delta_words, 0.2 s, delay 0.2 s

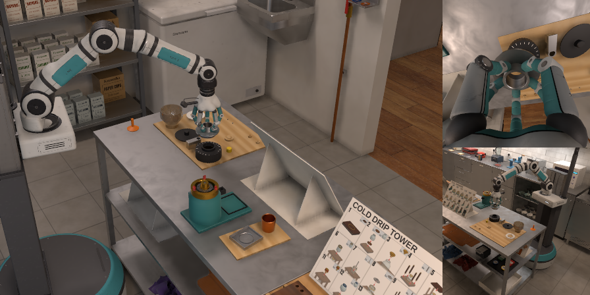R -44 1193 2016, 0 100 0, 56 -1 83, 42, tips 0 -29 146, 27 -9 146, 17 23 146, -17 23 145, -28 -9 146. Base. Camera 2146, 1 54 84, 100 -1 0

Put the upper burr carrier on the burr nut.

R left 1 up 28 near 125 tipaway 0 close 15t500514494i480507490m488483490r511484491l521507490 B500500500
